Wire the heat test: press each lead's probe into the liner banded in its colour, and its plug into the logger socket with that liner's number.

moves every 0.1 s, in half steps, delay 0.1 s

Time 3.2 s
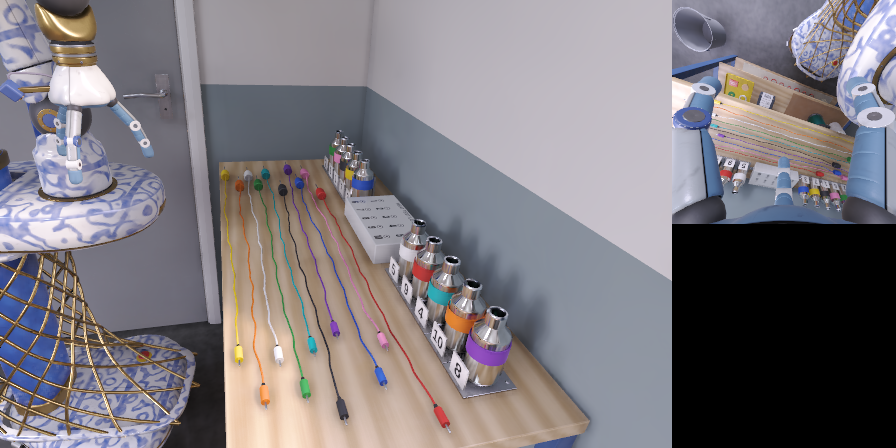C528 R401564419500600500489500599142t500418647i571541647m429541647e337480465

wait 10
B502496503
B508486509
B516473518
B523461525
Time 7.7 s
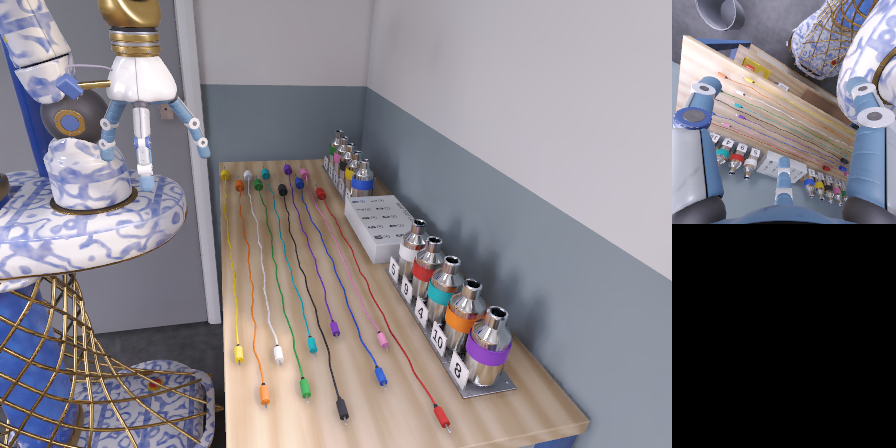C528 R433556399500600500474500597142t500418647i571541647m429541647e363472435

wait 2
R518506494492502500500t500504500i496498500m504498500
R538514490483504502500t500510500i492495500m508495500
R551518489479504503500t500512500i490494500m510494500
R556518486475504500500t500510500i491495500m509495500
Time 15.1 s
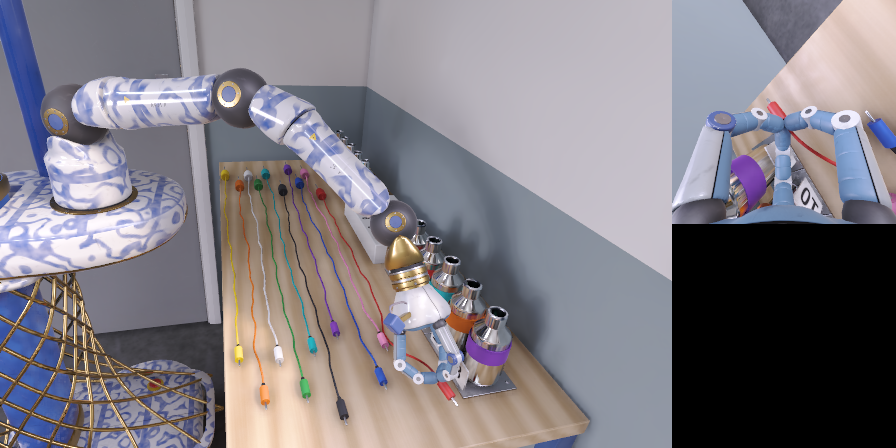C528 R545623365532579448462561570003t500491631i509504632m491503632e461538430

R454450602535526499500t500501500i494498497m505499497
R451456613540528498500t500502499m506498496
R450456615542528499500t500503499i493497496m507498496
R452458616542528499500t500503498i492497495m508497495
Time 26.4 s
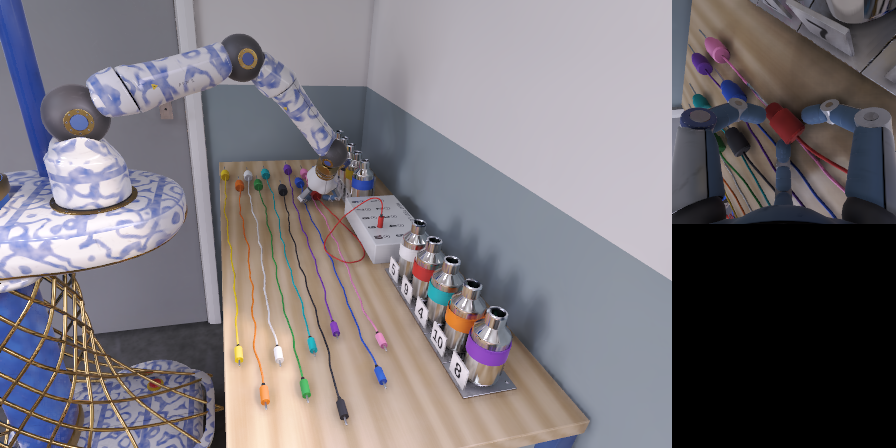C528 R490635553482575563521566427044t500470633i525515632m474514632e449530490

Rt500504500i498499501m502500501
R499504502t500506500i496498501m504499501
Rt500506500
Rt500504500i495498500m505499500
Rt500503500i495498500m505499500
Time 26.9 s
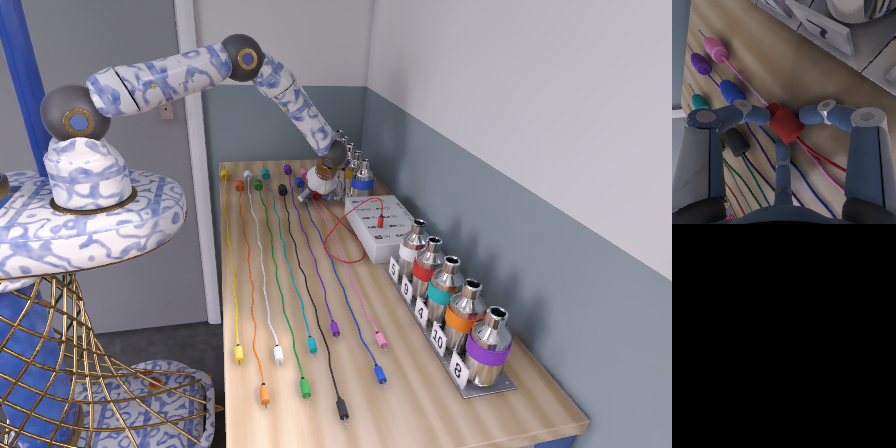C528 R490635553482576563521565427036t500475633i523513633m476512633e449530490

Rt500498500i495498500m505499500
R500504500i498499500m505499500
Rt500499500i498499499m501501500
Rt500503499i495498497m504499498
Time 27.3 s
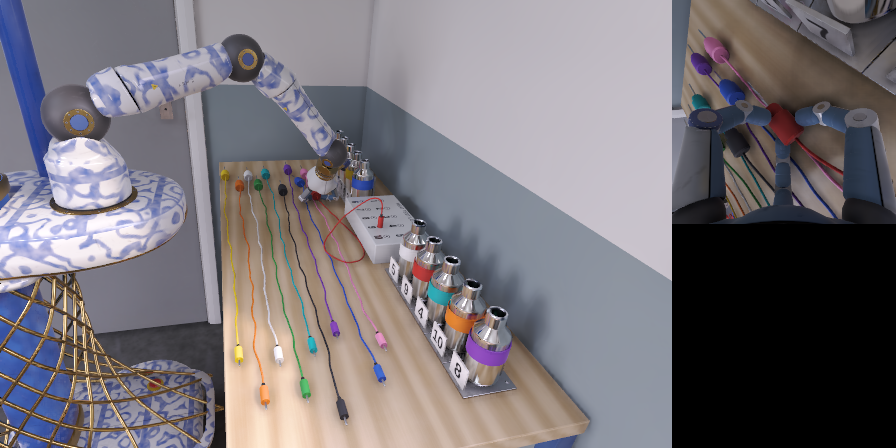C528 R490635553482576563521566427031t500475633i520511634m479510633e449531490

Rt500506497i492496495m507498496
Rt500507497i491496495m509497496
hold
hold
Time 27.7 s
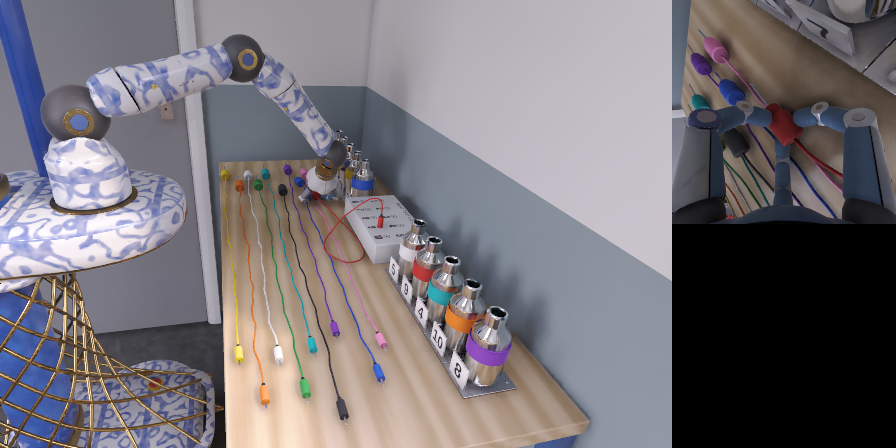C528 R490635553482575563521566427028t500477632i518509632m480509632e449531490

R500504500
hold
hold
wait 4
R501494498t500506497i490496495m510497495
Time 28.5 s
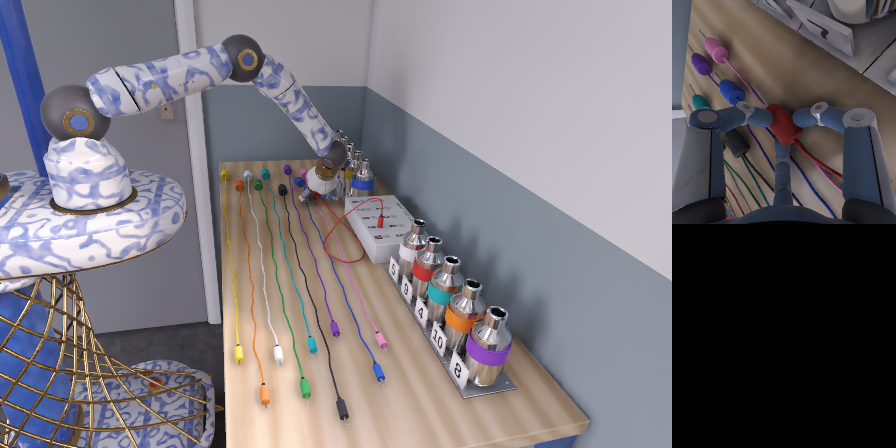C528 R490635553482575563521566428027t500477632i518509632m480509632e449531490

R501480498t500507497i490495494m510496495
R502460494t500505498i491496495m509497496
R503444488t500503499i492497497m508498497
R506432477498498499500
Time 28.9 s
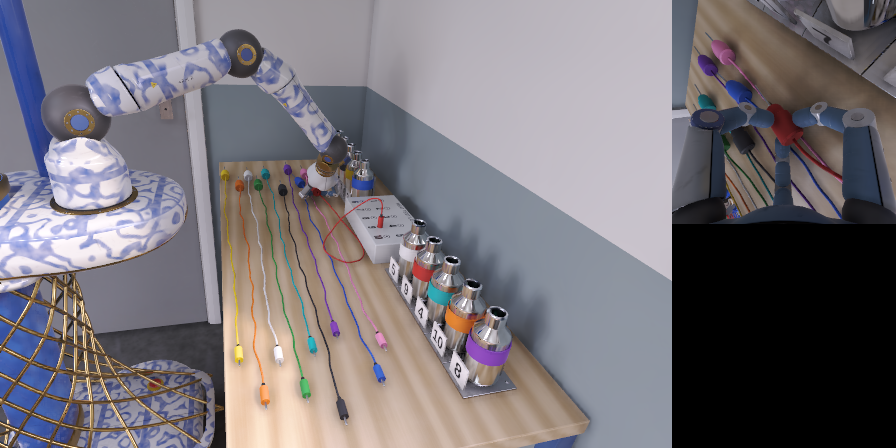C528 R490630553482575563521566428025t500479631i518509632m481509632e448527489

R507422465497496497500i492497496
R512420441491486487500t500504498m508497496
R518424416485478477500i490496494m509496495
R520426402480472474500t500505497i489495493m510496494e466436480
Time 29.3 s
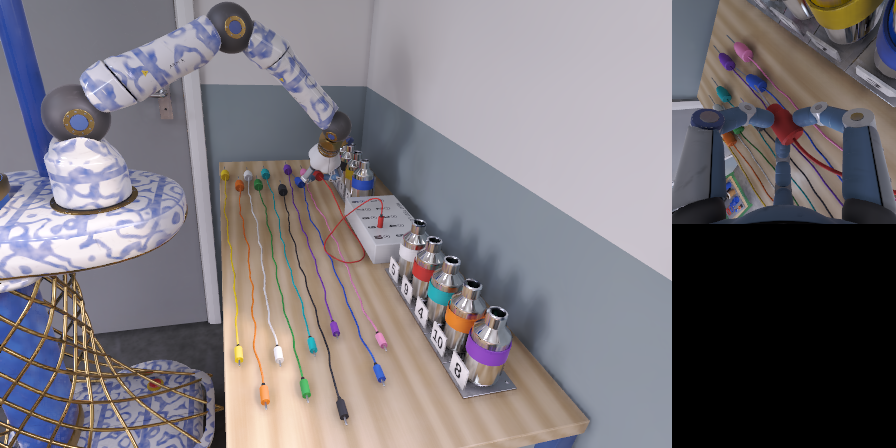C528 R492614544483578560527562426026t500479632i518509633m481510632e444514485

R522428394478470473500e462440479
R522428394479470471500
R523428392479470471500
R526432389477470471500m510496495
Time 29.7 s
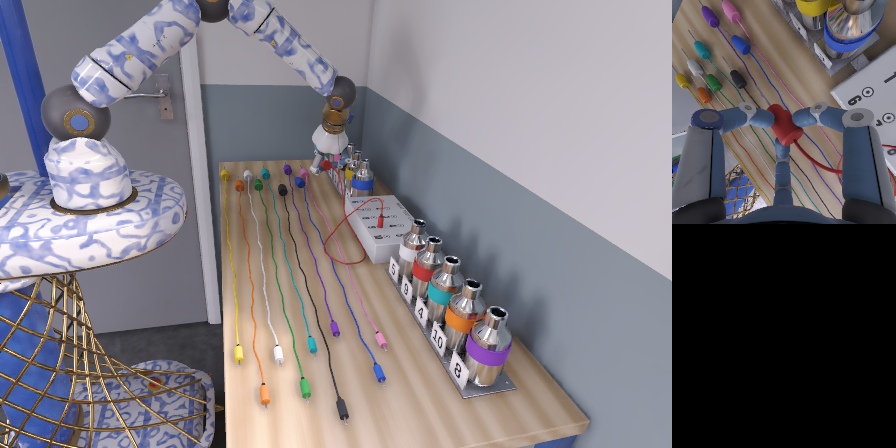C528 R496599521490589545554543427025t500479632i518509632m481509631e436500479

R530436388477470471500
R536442388477470471500
R541448387477470471500
R549456389477470471500
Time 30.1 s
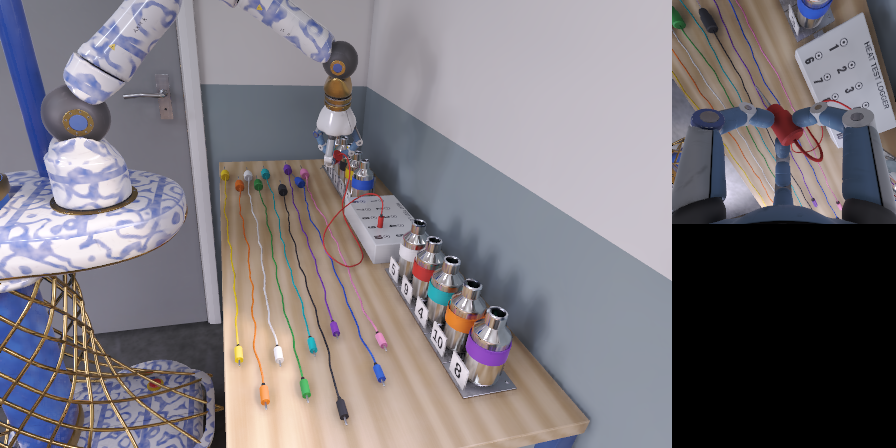C528 R503585497503596529576517437025t500479632i518509632m481509631e429490472

R555462388477470471500
R561470388477470469500
R565476389477470469500
R571482391479470470500
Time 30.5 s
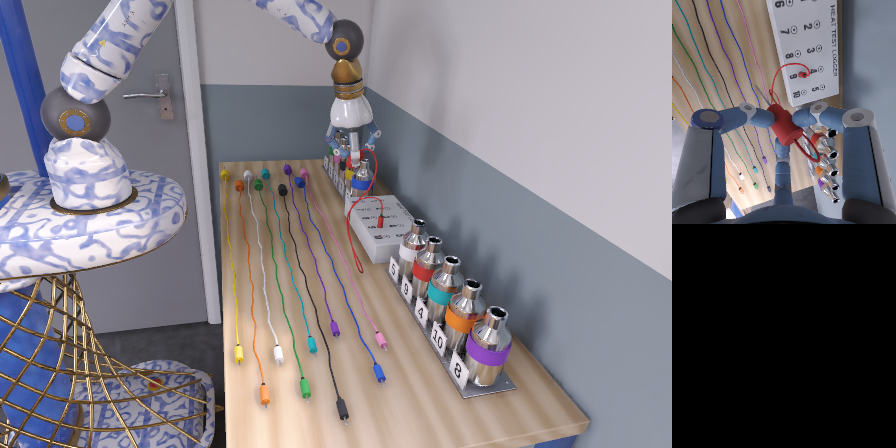C528 R515576472519597515589489455025t500479632i518509632m481509631e427487465

R576488394479472470500e524512471
R576492394479472470500
R575492398479472470500
R572498410481474472500
